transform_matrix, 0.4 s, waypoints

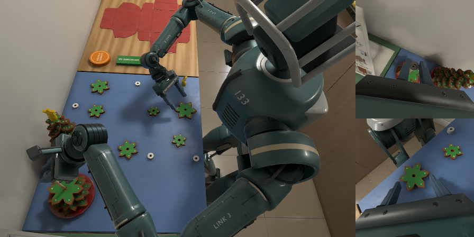R 263 -182 51, -60 37 -71, 53 85 0, 74. L 622 216 219, 69 18 -71, 24 -97 -1, 23. Base. Camera 308 422 829, -5 -55 -84, -100 -1 6
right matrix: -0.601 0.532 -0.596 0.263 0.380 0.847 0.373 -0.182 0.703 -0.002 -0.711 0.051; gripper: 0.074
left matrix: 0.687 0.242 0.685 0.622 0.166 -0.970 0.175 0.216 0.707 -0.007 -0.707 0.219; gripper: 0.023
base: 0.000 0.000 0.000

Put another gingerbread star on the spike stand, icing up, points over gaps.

right matrix: -0.602 0.532 -0.595 0.252 0.380 0.846 0.373 -0.180 0.703 -0.002 -0.712 0.020
left matrix: 0.687 0.241 0.686 0.622 0.166 -0.970 0.176 0.216 0.708 -0.007 -0.706 0.193; gripper: 0.016
